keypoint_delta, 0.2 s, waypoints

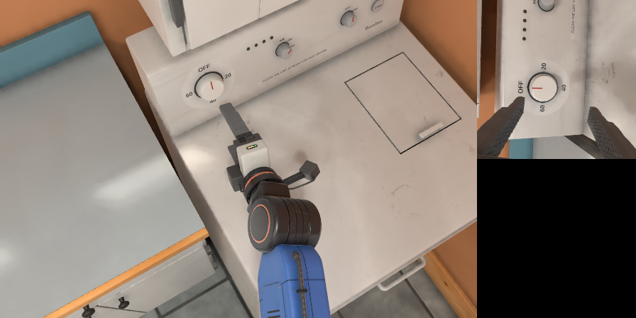R -18 744 364, -31 48 82, 14 88 -46, 91. Camera 894, 0 93 38, 100 0 0

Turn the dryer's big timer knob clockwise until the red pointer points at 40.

R509517522495480498470486505
